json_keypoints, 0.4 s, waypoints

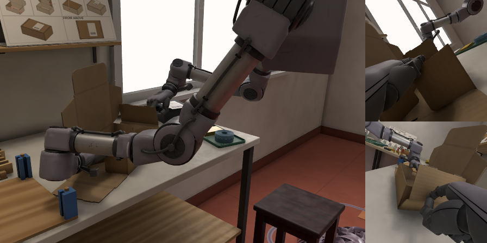R 468 -264 61, -11 39 -91, 46 83 30, 0, tips 32 78 94, 27 112 120, 5 40 64, -11 37 59, -27 36 55. L 513 74 8, -6 -59 -81, -10 81 -58, 28, tips 51 -105 75, 30 -143 97, 5 -154 102, -20 -145 97, -44 -122 84. Base. Camera 9 912 472, 28 -91 -31, -95 -30 3
{"right": {"points": [481.6, -311.2, 170.4, 463.4, -272.1, 57.9, 472.7, -255.5, 64.0], "thumb": [32.4, 78.2, 94.4], "index": [26.7, 112.0, 120.1], "middle": [5.0, 39.9, 64.1], "ring": [-11.2, 37.2, 59.0], "little": [-26.9, 36.4, 54.5]}, "left": {"points": [520.5, 144.3, 105.1, 511.0, 93.2, -5.8, 515.8, 54.3, 22.3], "thumb": [51.2, -105.2, 74.5], "index": [30.3, -143.3, 97.0], "middle": [5.0, -153.8, 102.0], "ring": [-20.1, -144.6, 97.5], "little": [-44.4, -122.3, 83.7]}, "base": [0.0, 0.0, 0.000]}

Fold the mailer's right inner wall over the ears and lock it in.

{"right": {"points": [488.5, -290.2, 178.2, 479.2, -254.3, 63.7, 483.7, -236.1, 70.7], "thumb": [32.3, 78.4, 94.2], "index": [27.3, 114.7, 119.0], "middle": [5.0, 39.9, 64.3], "ring": [-11.2, 37.2, 59.1], "little": [-26.6, 36.6, 54.7]}, "left": {"points": [509.8, 143.5, 87.5, 497.4, 95.3, -25.0, 503.6, 51.6, 5.9], "thumb": [64.4, -99.3, 74.5], "ring": [-19.8, -144.4, 97.9], "little": [-42.6, -116.3, 90.8]}, "base": [0.1, 0.1, 0.000]}
